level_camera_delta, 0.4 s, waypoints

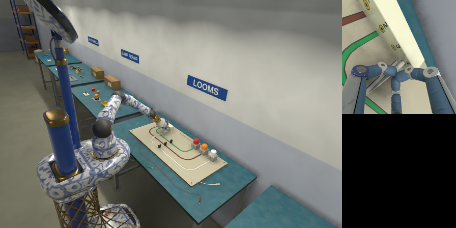R 20 973 1594, 51 75 41, 84 -33 -44, 4, tips 0 -13 134, 1 1 126, -15 1 132. Base. Camera 1022, 3 46 89, 100 -6 0

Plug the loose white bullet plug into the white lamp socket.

R467358426501500499519t500494499i516509507m498508500 B500500500
